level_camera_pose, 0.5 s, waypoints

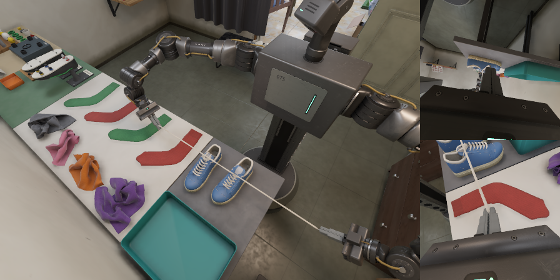R -299 791 631, 49 70 -52, -73 0 -69, 1. L 378 786 126, -66 57 49, -60 0 -80, 0. Base. Camera 920, -4 83 56, 100 4 0
R425698408549570448427500431001 L595697281434557549440500420000 B500500500

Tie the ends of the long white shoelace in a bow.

R425691408548570448427500431000 L594691281435558549440500420000
